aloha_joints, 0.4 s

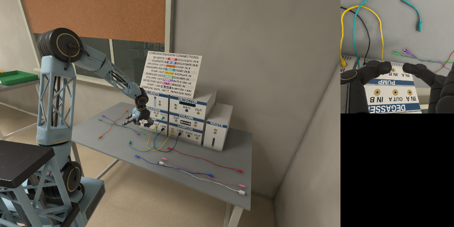R joints -10 18 -34 120 43 35 -145, 657 -153 152, 36 10 -93, -1 99 11, 22, tips 0 -24 158, 30 125 157, 0 21 160, -30 122 159. Torso joints 395. Base. Camera -340 -492 774, 88 13 -45, 16 -99 4
[-0.169, 0.316, -0.598, 2.089, 0.757, 0.610, -2.535, 0.14, 0.000, -0.024, 0.158, 0.030, 0.125, 0.157, 0.000, 0.021, 0.160, -0.030, 0.122, 0.159, 0.395, 0.000, 0.000, 0.000]

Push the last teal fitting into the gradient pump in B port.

[-0.172, 0.308, -0.451, 2.267, 0.937, 0.406, -2.699, 0.14, 0.000, -0.023, 0.158, 0.030, 0.124, 0.157, 0.000, 0.021, 0.161, -0.030, 0.125, 0.156, 0.395, 0.000, 0.000, 0.000]
